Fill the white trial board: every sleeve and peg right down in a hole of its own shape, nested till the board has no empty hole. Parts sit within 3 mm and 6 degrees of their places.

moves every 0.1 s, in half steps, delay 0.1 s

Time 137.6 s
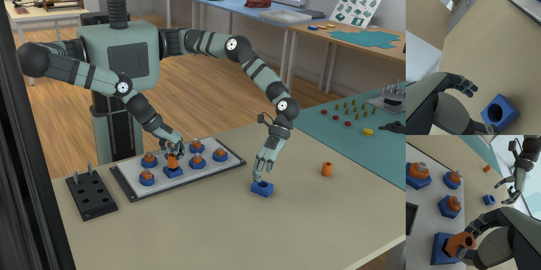C529 R475650488501600500600499490022t513521604i520556606m505556605r491535549e389570475 L542654472499600500557500582058t513496604i520425605m506426605r492466555e526583552

R497508503t501509498m500496498 L498538504
R499508502501500498500t501507499i499496499m500497499 L498542504500502500500t500499500
R499506502t501506499 L498536504
R497506501t500506499r500500501 L497526503
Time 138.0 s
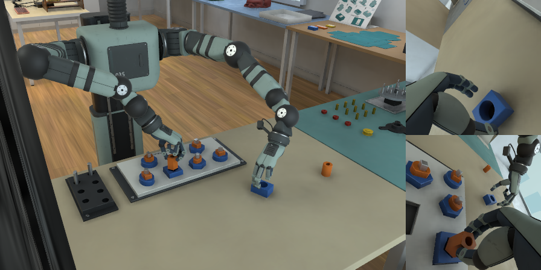C529 R474651489502600500600498490022t513521604i520556606m505556605r491536547e389571475 L542661472499600500558500582057t513496604i520426605m506426605r492466555e525588551

R497508501t500505499i500497499m500498499r500499502 L497514503
R497512501t500504499e500516496 L497504503
R499516502i500498499r500499502e504522495
R499516502t501505499m500498500
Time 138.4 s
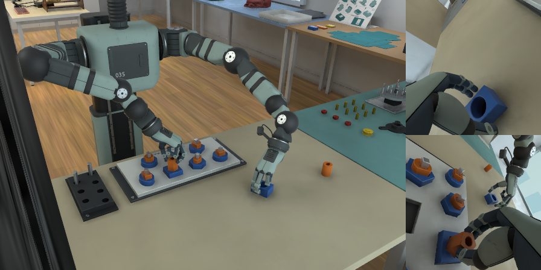C529 R474653489502600500600498491023t513521604i520556605m505556605r491535549e389573474 L542665472499600500558500581056t513495604i520426605m506426605r492466555e524592550

R499516502t501509498i499496499m500497499
R499516502t501512498i499494499m500495499r500501499 L497498503
R499514502r500501498
R497512501
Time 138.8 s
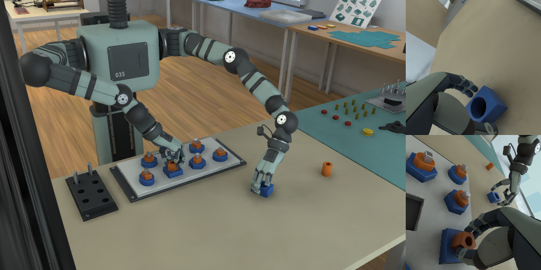C529 R475657488502600500600498490022t513521604i520556605m505556605r491535550e389576474 L542666472499600500558500581056t513495604i520426605m506426605r492466555e524592550

R497506501t501508498i499495499m500496499r500500498
R497502501t500506499i499496499m500497499r500500499
Rt500504499i499497499m500498499r500500501
Rt500503499r500499502
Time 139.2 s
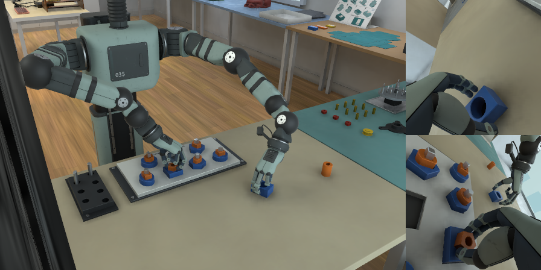C529 R474659488502600500600498490022t513521605i520556606m505556605r491536548e390577474 L542666472499600500558500581056t513495604i520426605m506426605r492466555e524592550

Ri499498499m500499499r500499503
Rt500503500m500499500
Rt501506499i500497500m500498500r500500502
Rt501510498i500495499m500496499r500501500 L498496504
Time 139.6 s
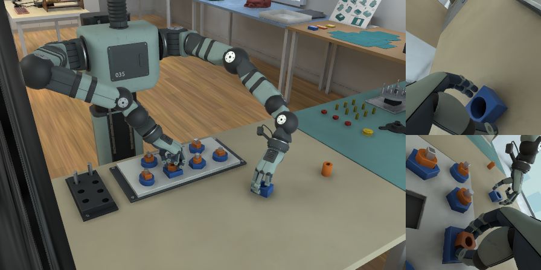C529 R474659488502600500600498490024t513520604i520556605m505557605r492535550e390577474 L542666472499600500558500581056t513495604i520426605m506426605r492466555e524592550

Rr500501498
Rt501507499i499496499
Rt500505499i499497499m500497499
Rt500504499m500498499r500499500
Rt500503500i500498500m500499500 Lt500498500i500502500m500502500
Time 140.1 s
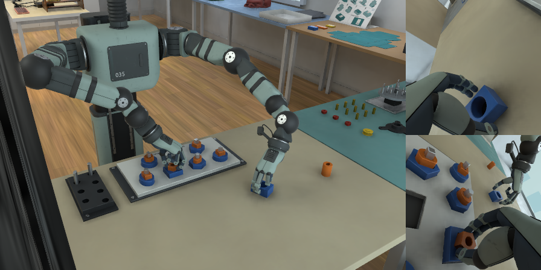C529 R474659488502600500600498490023t513521605i520556605m505556605r491536549e390577474 L542665472499600500558500581056t513495604i520426605m506426605r492466555e524592550

R499498502t500501500i500499500r500500501 Lt500494500i500505500m500505500
Rt500501500i500501500m500501500r500501500 Lt500491500i500508500m500508500
Rt500500499 Lt500489500i500510500m500510500
Rt500499500i500501500m500501500 Lt500489500i500511500m500511500
